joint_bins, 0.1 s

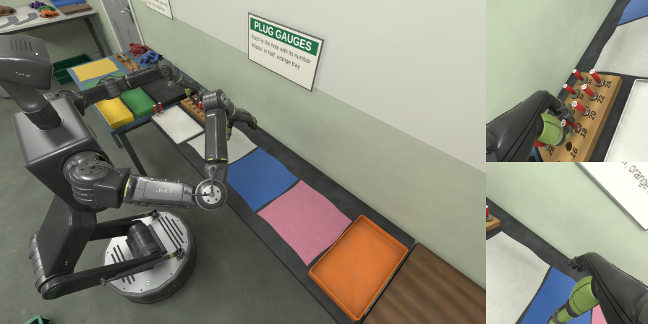R joints 70 40 -46 102 -129 97 -138, 555 -213 178, 0 0 -100, 100 0 0, 96, tips 15 -12 123, 21 106 124, 4 106 125, -13 107 122, -28 104 102. L joints 63 44 -52 84 65 -66 1, 608 233 71, 5 2 -100, -87 50 -3, 3, tips 15 -37 124, 23 -51 124, 4 -59 126, -10 -43 56, -22 -42 51. Torso joints 337. Base. Camera 123 -766 794, 41 51 -75, 77 -64 -1

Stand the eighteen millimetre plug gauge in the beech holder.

128 128 128 128 128 128 128 255 128 128 128 128 128 128 128 128 128 128 128 128 128 128 128 128 128 128 128 128 128 128 3 128 132 129 128 127 128 128 124 130 128 128 128 128 128 128 128 128 128 128
